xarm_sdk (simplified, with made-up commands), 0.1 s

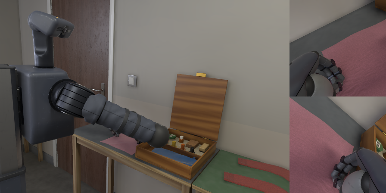R 544 -66 14, 0 0 -100, 99 15 0, 0, tips 17 49 119, 23 58 123, 6 55 122, -10 40 61, -21 40 55. L 515 127 15, 8 -27 -96, -99 -15 -4, 0, tips 16 -50 119, 23 -58 123, 5 -56 122, -9 -40 63, -21 -39 57. Base. Camera -266 -884 564, 69 69 -22, 71 -70 6
right.set_servo_cartesian([544.4, -66.1, 14.0, -179.9, 0.0, 98.6])
right.set_gripper_position(0)
right.move_thumb(16.6, 49.4, 118.6)
right.move_index(22.9, 57.9, 123.3)
right.move_middle(5.8, 55.3, 121.6)
right.move_ring(-9.6, 40.2, 60.8)
right.move_little(-20.8, 39.9, 55.1)
left.set_servo_cartesian([514.6, 127.1, 15.1, -177.7, -16.4, -82.2])
left.set_gripper_position(0)
left.move_thumb(16.4, -49.7, 119.0)
left.move_index(23.0, -58.0, 123.3)
left.move_middle(5.4, -55.6, 121.8)
left.move_ring(-9.5, -40.5, 63.2)
left.move_little(-20.8, -39.3, 57.1)
base.move(0.0, 0.0, 0.0)

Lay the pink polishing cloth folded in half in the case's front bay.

right.set_servo_cartesian([541.8, -66.1, 14.3, -179.9, -0.1, 98.7])
right.set_gripper_position(56)
right.move_thumb(14.6, 36.2, 124.2)
right.move_index(24.1, 59.6, 124.8)
right.move_middle(6.5, 57.7, 125.0)
right.move_ring(-9.6, 40.2, 66.0)
right.move_little(-21.2, 39.2, 60.0)
left.set_servo_cartesian([512.1, 127.1, 14.9, -177.7, -16.4, -82.2])
left.set_gripper_position(42)
left.move_thumb(15.4, -37.3, 124.1)
left.move_index(24.0, -60.0, 125.4)
left.move_middle(6.5, -57.8, 124.8)
left.move_ring(-9.5, -40.5, 66.4)
left.move_little(-20.8, -39.3, 59.3)
